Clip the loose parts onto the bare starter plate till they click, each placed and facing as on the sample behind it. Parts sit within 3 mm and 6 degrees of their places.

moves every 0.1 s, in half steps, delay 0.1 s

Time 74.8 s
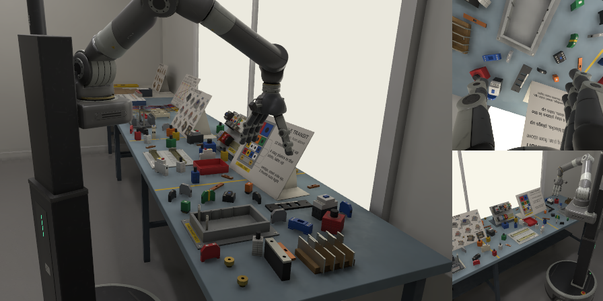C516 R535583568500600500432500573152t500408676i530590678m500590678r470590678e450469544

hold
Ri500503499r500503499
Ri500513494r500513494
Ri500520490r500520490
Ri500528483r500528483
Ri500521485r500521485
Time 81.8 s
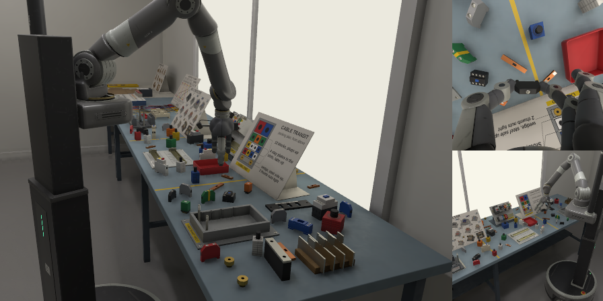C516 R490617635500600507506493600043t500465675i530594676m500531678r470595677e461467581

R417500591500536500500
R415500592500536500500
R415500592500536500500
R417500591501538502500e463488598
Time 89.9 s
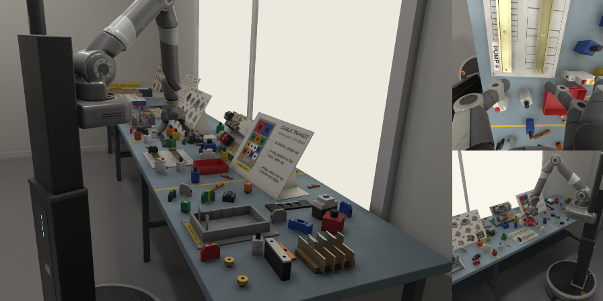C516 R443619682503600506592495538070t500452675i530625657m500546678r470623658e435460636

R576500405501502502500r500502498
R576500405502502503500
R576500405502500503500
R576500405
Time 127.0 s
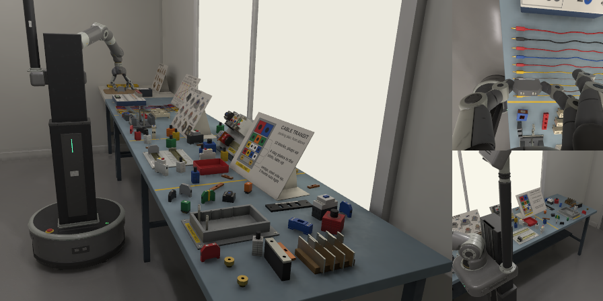C516 R287604999506600501593494537049t500462675i530595676m500534677r470595676e280496929

B486500500
B482500500
B479500500
B476500500
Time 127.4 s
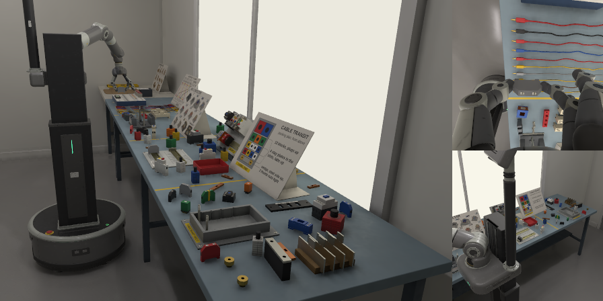C516 R290604999506600501593494537049t500462675i530595676m500534677r470595676e283496922

B472500500
B469500499
B465500499
B461500500
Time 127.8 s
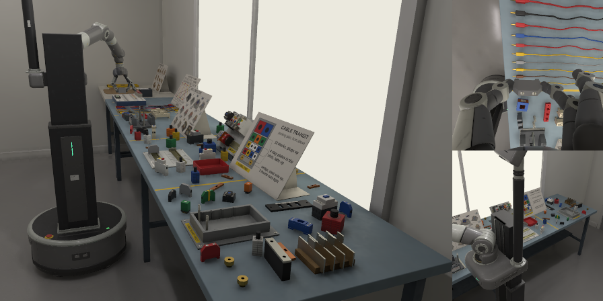C516 R296604999506600501593494537049t500462675i530595676m500534677r470595676e288496909

B458500500
B456500500
B453500500
B449500500
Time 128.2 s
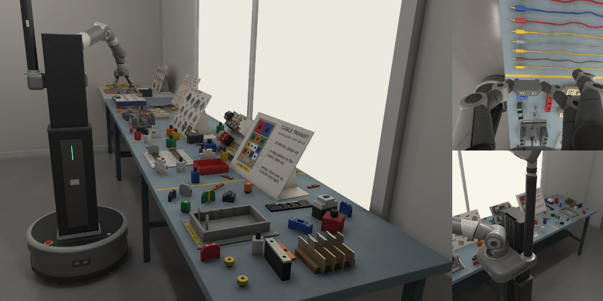C516 R303604983506600501593494537049t500462675i530595676m500534677r470595676e295496891

B446500499
B444500499
B442500500
B439500500
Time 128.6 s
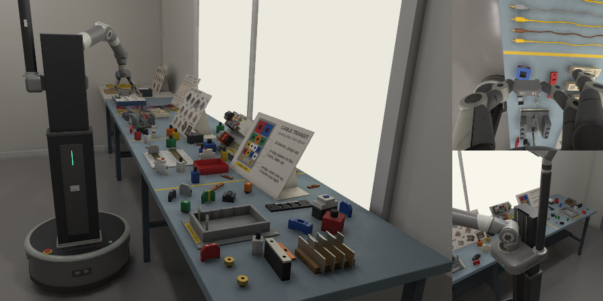C516 R312604960506600501593494537049t500462675i530595676m500534677r470595676e305496868

B437500500
B435500499
B433500499
R500500500 B431500500
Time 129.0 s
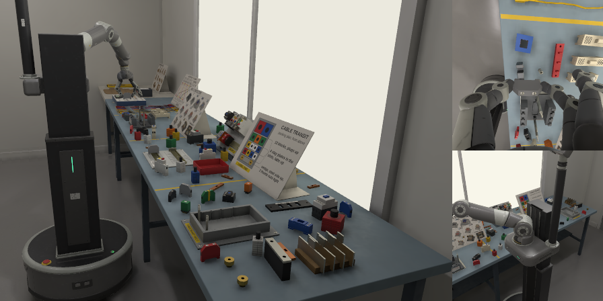C516 R323604933506600501593494537049t500462675i530595676m500534677r470595676e315496841

B430500500
B429500500
B428500499
B427500499
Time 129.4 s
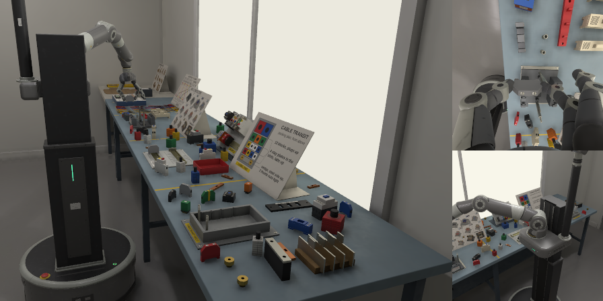C516 R335604903506600501593494536049t500462675i530595676m500534677r470595676e327496811

B427500499
B426500500
B426500500
B426500500
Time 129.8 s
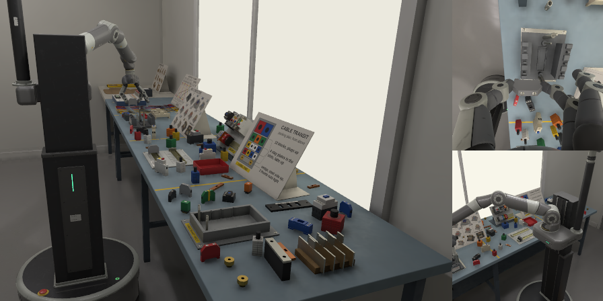C516 R347604872506600501593494536049t500462675i530595676m500534677r470595676e339496780

B427500499
B427500499
B427500500
B427500500
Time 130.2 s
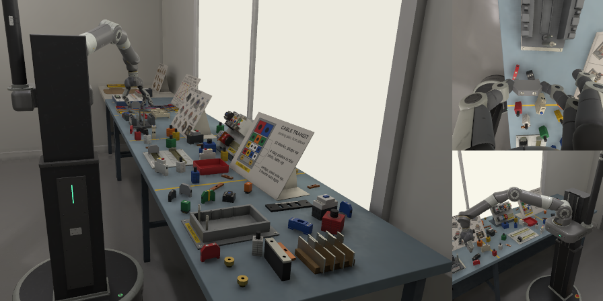C516 R361604838505600501593494536049t500462675i530595676m500534677r470595676e351496750

B429500499
B430500499
B432500500
B433500500
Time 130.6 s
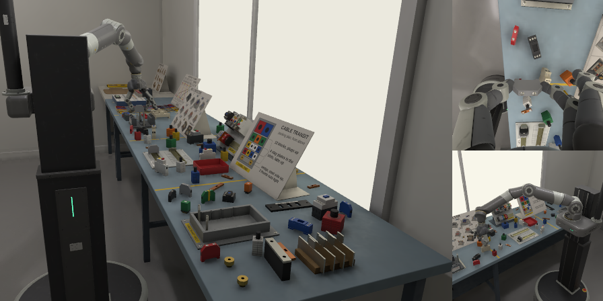C516 R371604812505600501593494536049t500462675i530595676m500534677r470595676e363496720

B434500500
B436500499
B439500499
B441500500
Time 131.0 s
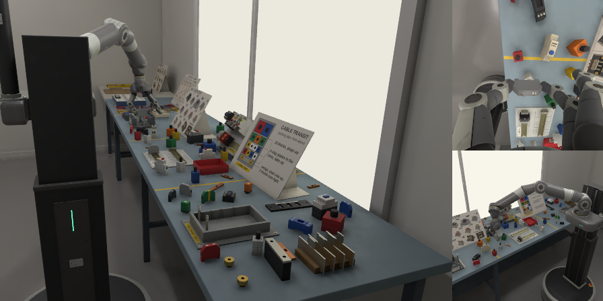C516 R382604785505600502593494536049t500462675i530595676m500534677r470595676e373496694

B443500500
B446500500
B448500499
B451500499
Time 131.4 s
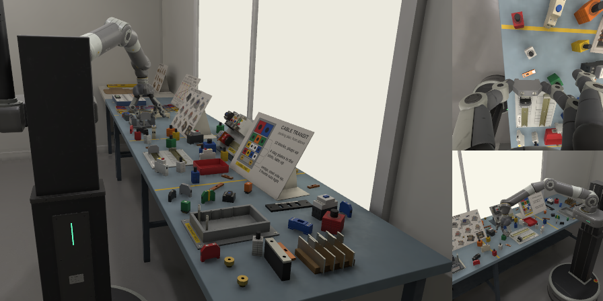C516 R392604760506600502593494536049t500462675i530595676m500534677r470595676e382496671

B454500500
B457500500
B461500500
B464500500
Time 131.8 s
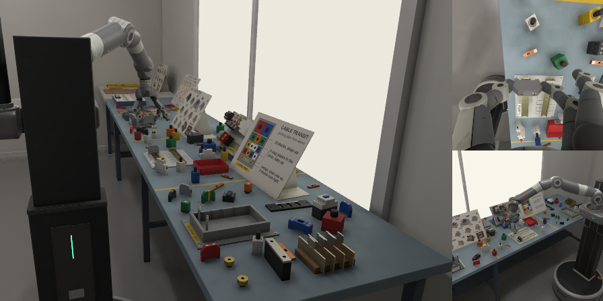C516 R398604744505600502593494536049t500462675i530595676m500534677r470595676e389496653

B467500500
B471500500
B475500500
B478500500
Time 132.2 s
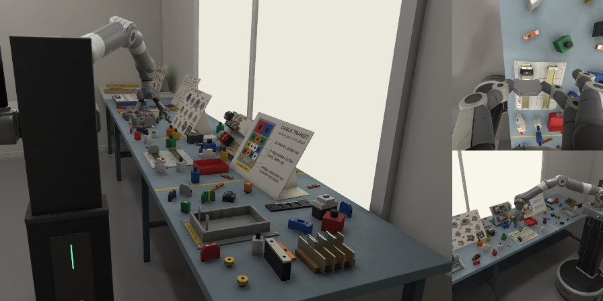C516 R403604732505600502593494536049t500462675i530595676m500534677r470595676e394496640

B482500500
B486500500
B489500500
B493500500
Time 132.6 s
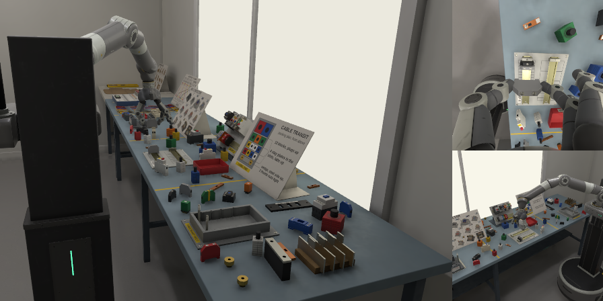C516 R405604726506600502593494536049t500462675i530595676m500534677r470595676e397496634

hold
hold
hold
hold
